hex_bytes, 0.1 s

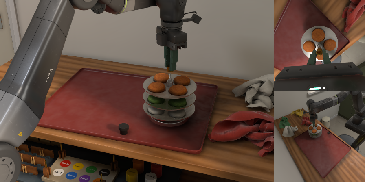R 105 499 1117, 0 100 0, 47 0 -88, 21. Base. Camera 702, 0 47 88, 100 1 0

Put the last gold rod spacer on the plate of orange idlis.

7FC805825800800800FEF800800800
